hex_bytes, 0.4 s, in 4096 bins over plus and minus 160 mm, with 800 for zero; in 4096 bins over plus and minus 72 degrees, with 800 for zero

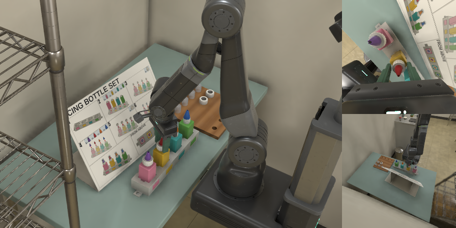R 37 1118 1136, 0 100 0, -47 0 88, 44. Base. Camera 1242, 4 65 76, 100 -6 0

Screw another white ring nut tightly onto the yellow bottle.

8007FA7F97FB7FF33D9AA800800800
